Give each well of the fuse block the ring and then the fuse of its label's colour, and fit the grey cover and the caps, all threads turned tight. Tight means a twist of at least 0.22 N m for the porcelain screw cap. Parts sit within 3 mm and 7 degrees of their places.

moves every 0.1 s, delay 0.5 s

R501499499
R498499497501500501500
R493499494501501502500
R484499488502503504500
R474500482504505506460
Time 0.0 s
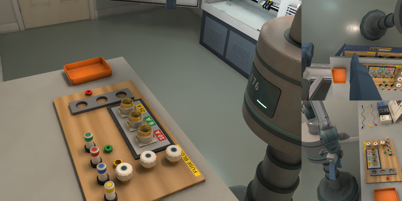C537 R513581488500600500518500402090e561445448

R463506475505507509460
R456513470504508511460
R453522468503509513479
R452527468502509514500
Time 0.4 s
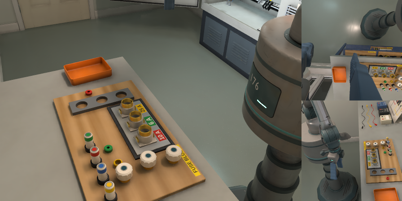C537 R510581487498600501517501402090e560445448

R453532467500509514500
R453534467499510515500
R458532471498509514500
R466525476498507511500
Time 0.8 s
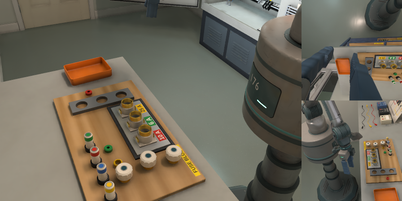C537 R494585477487599508506509401050e555446443

R472519479498506510500
R473518478497506510500
R465523474495507511500
R457528470494509513500
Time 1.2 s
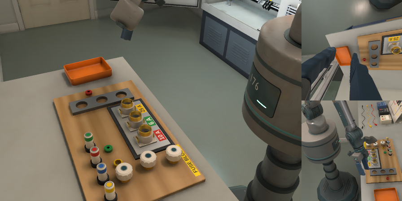C537 R474599464470595512491509401034e540454439

R457530470494509514500
R463527473494508513500
R474522480494506509500
R484519487496504506500
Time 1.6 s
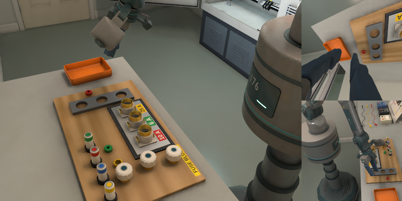C537 R459609454457589512479503402030e527466436

R493515494
R499512498499500502500
R501507500
R502504500
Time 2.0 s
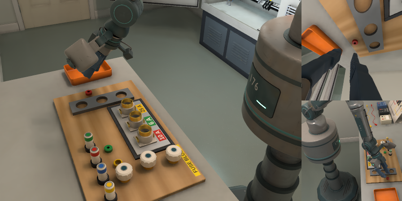C537 R444620445445583511468491405030e517477431

R501501500
R501500499
hold
hold
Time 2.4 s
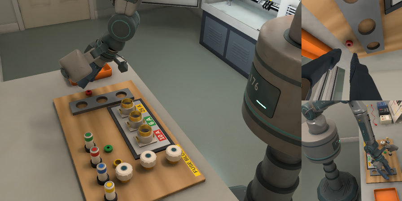C537 R441627442442581510467487407030e512485430

hold
hold
hold
R502497499
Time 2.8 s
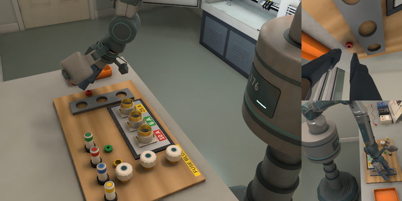C537 R441628442442581509467487407030e512486430

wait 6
R501502500
R500506500
R500511500
R500512500
R501511500
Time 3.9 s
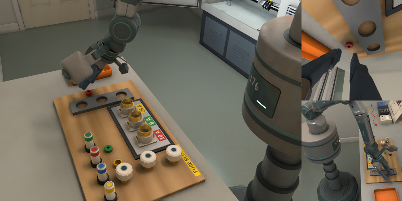C537 R441627442442581509467487406030e512486430

R501508500
R502505500
hold
hold
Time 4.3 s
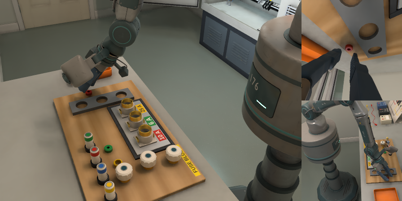C537 R441631443442581509467487406030e511489431

R501499500
hold
hold
R501499499500500500490
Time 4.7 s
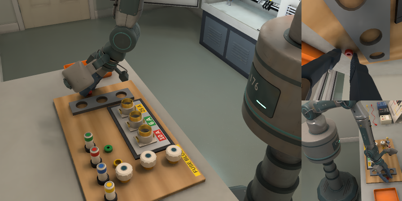C537 R441634443442581509467487406030e509492431

R501499499500500500487
hold
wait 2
R501499499501500500495
hold
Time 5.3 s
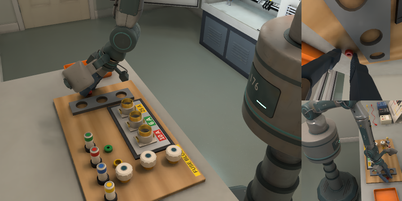C537 R441634443442581509467487406025e509492431

R501499499500500500500
hold
hold
hold
R501493499
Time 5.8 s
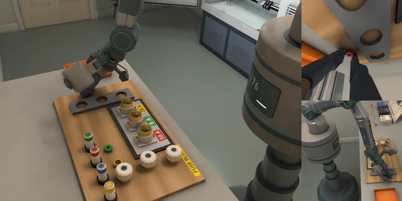C537 R441634443442581510467488406020e509492431

R502487498
R507477493500499500500
R513471486500498500500
R521467476500496501500
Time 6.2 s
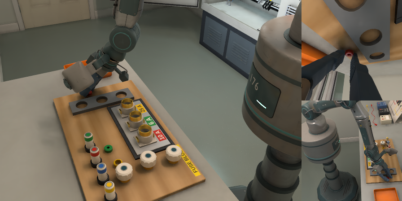C537 R441634443442581510467488406020e509492431

R529469467500495500500
R535476460500493500500
R537484457500492500500
R538493457500492500500
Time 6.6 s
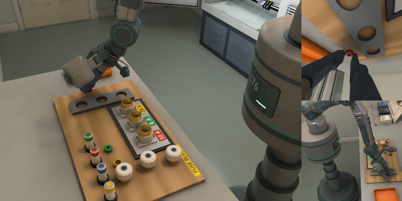C537 R443629441442581509468488406020e511488430

R538497457500491500500
R539499456500491500500
R539499456499490500500
R539500456499489499500
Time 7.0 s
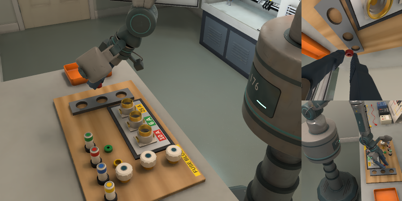C537 R455618427441581505475488404020e517475423

R538500458499489499500
R535499461500490500500
R530499467500491500500
R521501477500493500500
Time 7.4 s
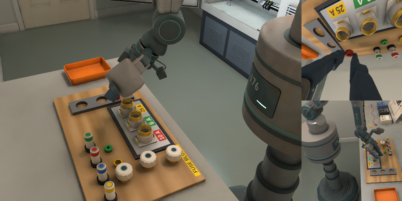C537 R470617409441581498487488402020e520471412

R513503486499495500500
R506505494
R503505499
R501504500
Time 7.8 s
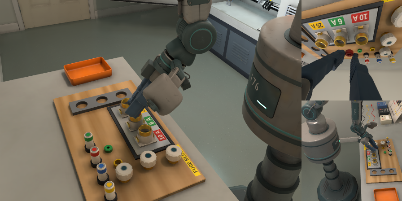C537 R485617392442581489502488401020e522470401

R501502500
hold
R501500501
hold
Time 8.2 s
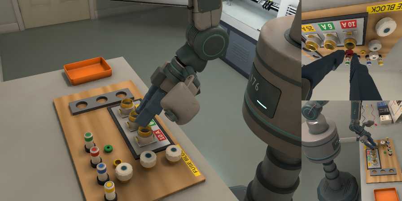C537 R489618387443581486507488401020e522471395

hold
hold
hold
hold
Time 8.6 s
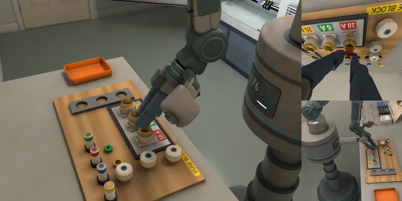C537 R489620387443581485507488401020e521473395

hold
R500499501
hold
hold
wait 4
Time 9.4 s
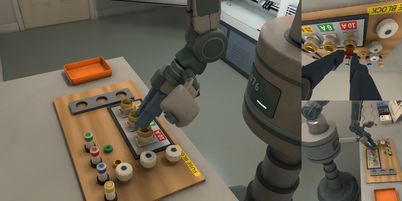C537 R489620387443581486507488401020e521473395

R501501499
R501503499
R500504499
R500504499
R501503500
R501501500
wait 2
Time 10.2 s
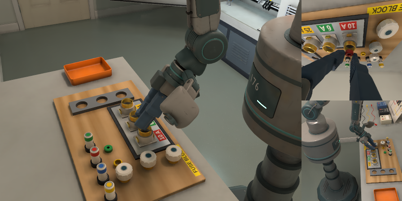C537 R489621387443581486507488401020e520474395

R501499500500500500510
hold
hold
hold
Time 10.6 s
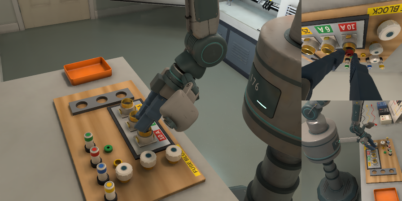C537 R489622387443581486507488401020e519476394

hold
hold
R495496499
R488492496500499500500
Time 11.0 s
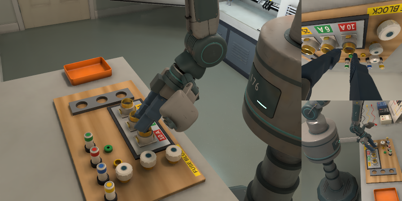C537 R489622387443581486507488401030e519476394

R476490491
R466490487
R459497485500499500500
R460505486
R469513489
R481515493
